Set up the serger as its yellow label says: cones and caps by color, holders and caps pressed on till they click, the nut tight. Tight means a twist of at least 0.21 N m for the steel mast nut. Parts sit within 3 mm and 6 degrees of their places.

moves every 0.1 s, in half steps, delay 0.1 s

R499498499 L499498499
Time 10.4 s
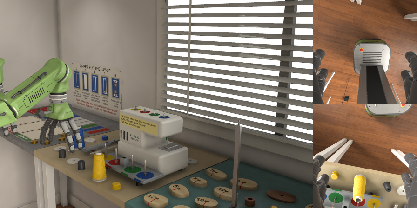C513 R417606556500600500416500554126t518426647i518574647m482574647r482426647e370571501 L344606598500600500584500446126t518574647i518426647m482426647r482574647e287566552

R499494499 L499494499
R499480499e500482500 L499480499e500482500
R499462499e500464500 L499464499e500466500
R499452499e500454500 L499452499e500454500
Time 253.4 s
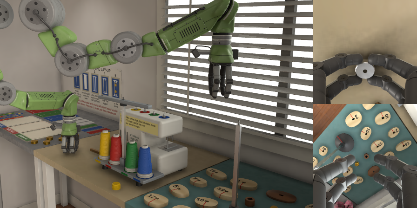C513 R549555534500600500496500600030t519477647i518523646m482523646r482477646e477520536 L399652660500600500503500600006t519511631i518489631m482489631r482512631e344571609

L497492500i500507496m500506496
L497484500
L500476500i500505497
L501462499500498500500
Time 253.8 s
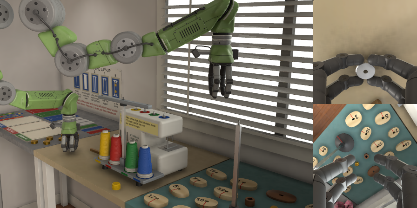C513 R549555534500600500496500600030t519477647i518523646m482523646r482477646e477520536 L399649660500600500503500600004t519511629i518491630m482491629r482511630e343570608

L506446497500494500500
L520426494499484499500
L531414488499474499500t500498499i500506496m500505497r500493496
L545404485499464499500i500507496m500506497r500492496
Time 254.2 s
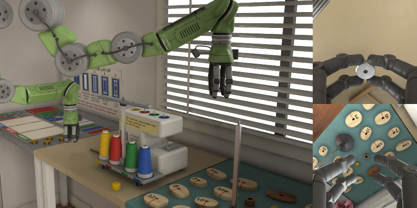C513 R549555534500600500496500600030t519477647i518523646m482523646r482477646e477520536 L404634658501600500491500600004t519511629i518491630m482491629r482511630e344567609

L555398480499456499500t500497498i500508495m500507496r500491495
L560398477499452499500
L563400475497448497500t500495498i500510495m500509496r500489495
L564402473497446497500
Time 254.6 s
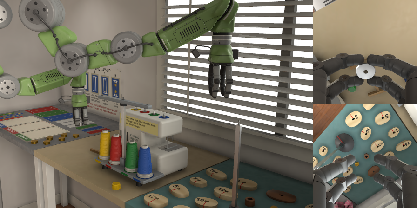C513 R549555534500600500496500600030t519477647i518523646m482523646r482477646e477520536 L417612653502600501457500590002t519510628i518491629m482491629r482511630e350563613

L564404470497446497500
L567406465497444497500m500510495r500488494
L568408460497442497500t499495498e555446514
L568412455497442497500i500510495e554432507
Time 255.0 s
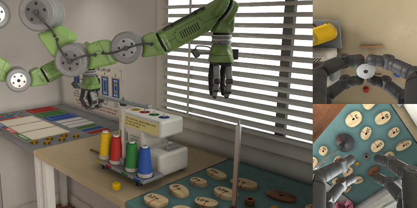C513 R549555534500600500496500600030t519477647i518523646m482523646r482477646e477520536 L432592646504600501423503564002t519509629i518491630m482491630r482511631e362555617

L567418448496440496500e555436503
L567426439496438496500e557444499
L566432431496436499500t500497498i500507496m500507496r500490495e561452492
L565442418496434499500t500498499i500506497m500506497r500492496e562458484
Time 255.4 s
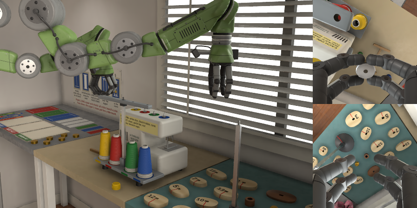C513 R549555534500600500496500600030t519477647i518523646m482523646r482477646e477520536 L447576633505600501403504523001t519509630i518492630m482491630r482511631e374542616

L563450411496434499500t500499499i500504498m500504498r500493497e559460479
L557462405497434500500r500494497e556460473
L552472403496434502500t499500500i500503499m500503499r500495498e553462468
L543486409496436502500m500502499e547472468
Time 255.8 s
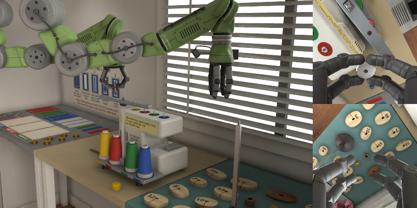C513 R549555534500600500496500600030t519477647i518523646m482523646r482477646e477520536 L461567612503600501404503473001t519509630i518492630m482491631r482511631e386533610

L534496419497442503500i500502499e545488471
L523506439497452503500r500496498e535500478
L513510460499462501500
L505510477500474500500
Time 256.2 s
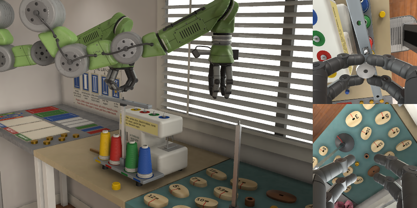C513 R549555533500600500495500600030t519477647i518523646m482523646r482477646e477520536 L467568598500600500420500440002t519509630i518492630m482491631r482511631e394531604

L501508487499484499500
hold
hold
hold
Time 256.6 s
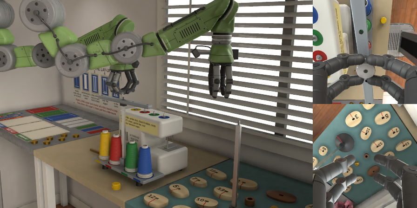C513 R549555534500600500495500600030t519477647i518523646m482523646r482477646e477520536 L468569596500600500425500434002t519509630i518492630m482491631r482511631e395532604

L497498500500500500500
hold
L497500500
L499504501
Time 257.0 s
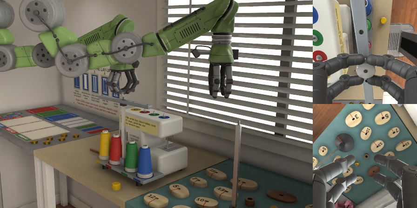C513 R549555534500600500496500600030t519477647i518523646m482523646r482477646e477520536 L468569596500600500425500434002t519509630i518492630m482491631r482511631e395532604

L500506500
L500508500
L497512500
L497514500
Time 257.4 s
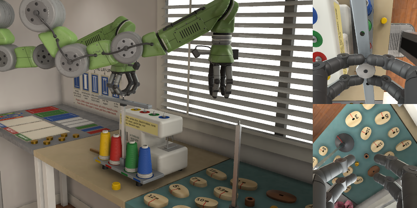C513 R549555534500600500496500600030t519477647i518523646m482523646r482477646e477520536 L468572596500600500425500434002t519509630i518492630m482491631r482511631e395534604

L497512500
L497508500
L494504500500504500500
L494504500500524500500
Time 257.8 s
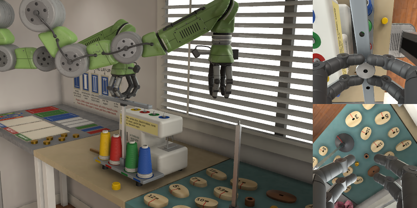C513 R549555534500600500496500600030t519477647i518523646m482523646r482477646e477520536 L468573596500600500424500435002t519510630i518492631m482491630r482511631e395536604

L497504500500548500500i500503498m500503498r500495498
L497502500500574500500t500498499i500505497m500505497r500493497
L496502502500596500500i500506497m500506497r500492497
L494502500500606500500t500497498i500507496m500507496r500491496
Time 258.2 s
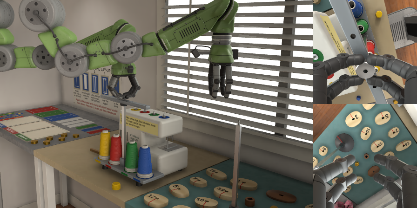C513 R549555534500600500496500600030t519477647i518523646m482523646r482477646e477520536 L469573596500600500402500481002t519509630i518491630m482491630r482511631e395533604

L494502500500606500500
L496502499500606500500
L497502500500606500500e497474500
L497502500500608500500
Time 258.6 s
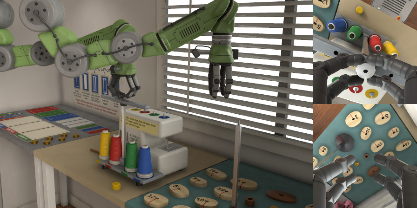C513 R549555534500600500496500600030t519477647i518523646m482523646r482477646e477520536 L469573596500600500418500557002t519509630i518491630m482491630r482511631e393529604

L496502502500608500500
L496502502500606500500
L496502502500604500500
L494502500500606500500e503500500
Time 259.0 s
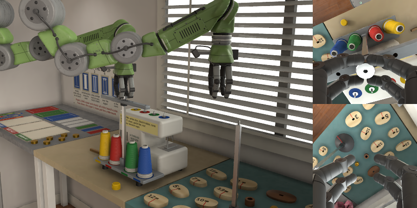C513 R549555534500600500496500600030t519477647i518523646m482523646r482477646e477520536 L469574596500600500483500599002t519509630i518491630m482491630r482511631e392525604

L494502500500606500500
L494502500500606500500e506502500
Re503498500 L496502502500606500500e506506500
L496502502501606501500
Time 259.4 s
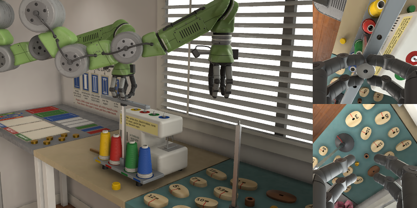C513 R549555534500600500496500600030t519477647i518523646m482523646r482477646e477520536 L468574596500600500559500580002t519509630i518491630m482491630r482511631e392526604

L494502500501604501500
L496502499500606500500
L496502502500606500500
L494502500500606500500
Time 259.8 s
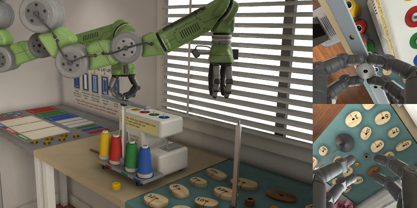C513 R549555534500600500496500600030t519477647i518523646m482523646r482477646e477520536 L468574596500600500599500514002t519509630i518491630m482491630r482511631e392522604

L494502500500606500500
L496502502500606500500
L496502502501604501500
L497502500500604500500
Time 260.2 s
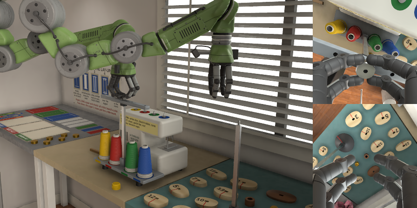C513 R549555534500600500496500600030t519477647i518523646m482523646r482477646e477520536 L468574596500600500579500439002t519509630i518491630m482491630r482511631e391519604

L497502500500606500500
L496502502500606500500
L494502500500606500500
L496502502501606499500
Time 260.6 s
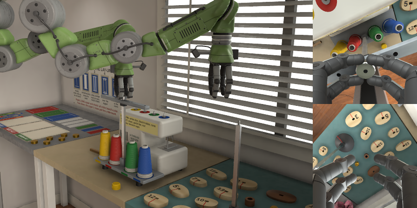C513 R549555534500600500496500600030t519477647i518523646m482523646r482477646e477520536 L468574596500600500512500401002t519509630i518491630m482491630r482511631e391519604

L496502502501602499500
L496502499500588500500
L496502499500568500500
L497502500500538500500
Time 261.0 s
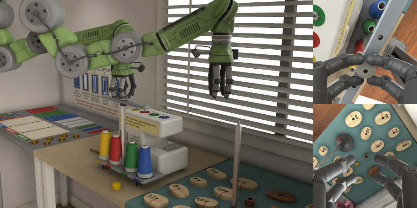C513 R549555534500600500496500600030t519477647i518523646m482523646r482477646e477520536 L468574596500600500449500414002t519509630i518491630m482491630r482511631e391519604

L496502502500514500500
hold
hold
L497498500500500500500
hold
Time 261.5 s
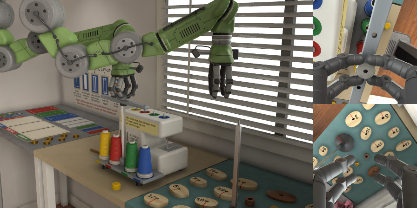C513 R549555534500600500496500600030t519477647i518523646m482523646r482477646e477520536 L468574596500600500443500418002t519509630i518491630m482491630r482511631e391519604

hold
hold
L496500499499496499500
L494502497499492499500t500500499i500504497m500504497r500495497
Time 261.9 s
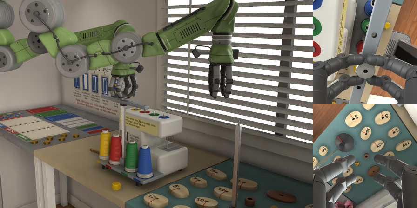C513 R549555534500600500496500600030t519477647i518523646m482523646r482477646e477520536 L468574596500600500444500417002t519509630i518491630m482491630r482511631e391519604

Re503498500 L494504500500488500500t500505500i500496499m500496499r500502499e503514500
L496502502500482500500t500510501i500490500m500490500r500508500
L497502500500464500500t500510501i500488501m500489501r500509500
L497500500500442500500t500507501i500489501m500489502r500509501
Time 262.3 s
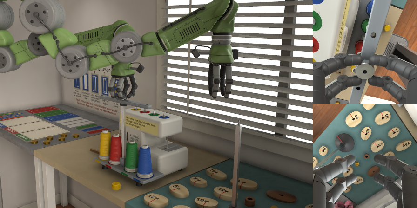C513 R549555534500600500495500600030t519477647i518523646m482523646r482477646e477519536 L468574596500600500458499409017t519518630i518484630m482484630r482517630e391522604

L497498500500418500500i500495501m500495501r500504501
L497496500500398500500t500501500i500499500m500499500r500501500
L494498500500390500500
L494498500501390499500t500499500m500501500
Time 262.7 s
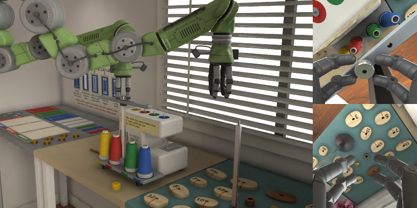C513 R549555534500600500496500600030t519477647i518523646m482523646r482477646e477519536 L468574596500600499528499404025t519521630i518479631m482480630r482520631e392526604

L497498500500390500500
L497498500500390500500
L497498500501390501500
L497500500500390500500
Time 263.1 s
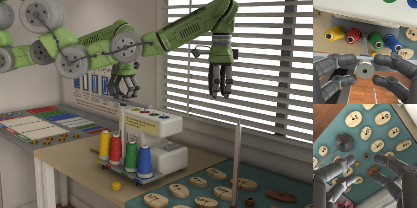C513 R549555534500600500496500600030t519477647i518523646m482523646r482477646e477519536 L468574596500600500590500456024t519520631i518480631m482480631r482520630e393531604

L497498500500392500500
L494498500500392500500e506506500
L496498499500390500500e501496501
L496500502500390500500
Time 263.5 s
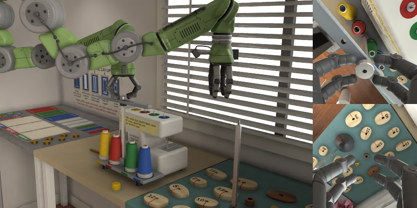C513 R549555534500600500496500600030t519477647i518523646m482523646r482477646e477519536 L468574596500600500593500536024t519520631i518480631m482480631r482520630e394533604

L496500502500390500500e507502498
L497498500500390500500
L496498499500390500500
L497500500500390500500
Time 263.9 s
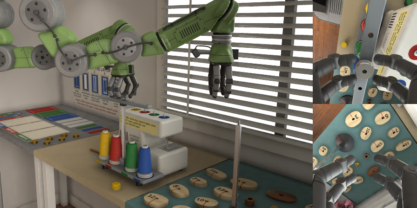C513 R549555534500600500496500600030t519477647i518523646m482523646r482477646e477519536 L468574596500600500536500593024t519520631i518480630m482480631r482520630e394535604

L497498500500390500500
L497498500500390500500
L497498500500392500500
L497498500500390500500
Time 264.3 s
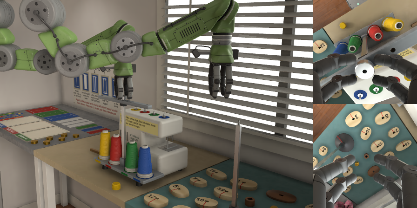C513 R549555534500600500496500600030t519477647i518523646m482523646r482477646e477519536 L468574596500600500456500590024t519520631i518480631m482480631r482520630e396539604

L494498500500390500500
L494498500500390500500
L494500500500390500500
L497500500499390499500
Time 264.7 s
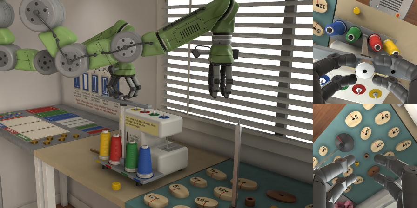C513 R549555534500600500496500600030t519477647i518523646m482523646r482477646e477519536 L468574596500600500404500528024t519520631i518480631m482480631r482520630e396539604

L497498500499390499500
L496498502500394500500
L496498502500408500500
L496498499500430500500
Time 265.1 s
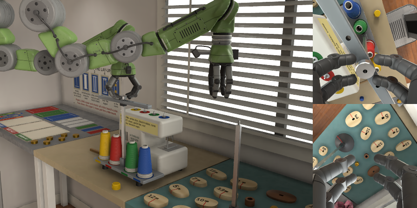C513 R549555534500600500496500600030t519477647i518523646m482523646r482477646e477519536 L468574596500600500412500453024t519520631i518480630m482480631r482520630e396539604

L496498499500460500500
hold
hold
hold
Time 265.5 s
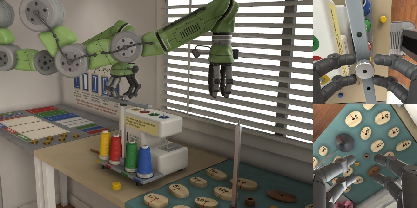C513 R549555534500600500496500600030t519477647i518523646m482523646r482477646e477519536 L468574596500600500421500438024t519520631i518480630m482480631r482520630e396539604

L496496502t500496500i500505500m500505500r500495500
L496496502500502500500
L497496500500506500500t500496500i500505500m500505500e500490500
L497496500501508499500t500497500i500505500m500505500r500495500e501492499
L497498500501516499500t500497500i500505500m500505500r500495500e500494500
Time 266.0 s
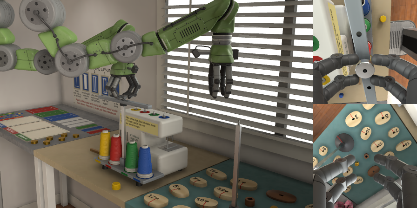C513 R549555534500600500496500600030t519477647i518523646m482523646r482477646e477519536 L468573596500600500420500440015t519516631i518485630m482485631r482516630e396538604

L496500502500526500500t500497500i500505500m500505500r500495500
L497498500499542499500t500497500r500496500e499484501
L497500500499560499500t500496500i500501500r500499500
L494500500500582500500t500499499i500504498m500504498r500496498
